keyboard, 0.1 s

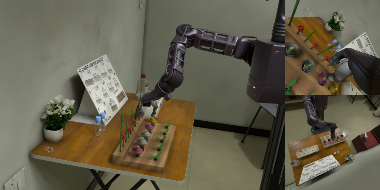R 56 487 1225, 4 98 19, -98 0 22, 29, tips 12 19 104, 20 60 105, 5 60 105, -8 34 55, -18 33 50. Base. Camera 616, 2 31 95, 100 -7 0

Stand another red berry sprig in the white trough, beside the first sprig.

> a6 f1 w2
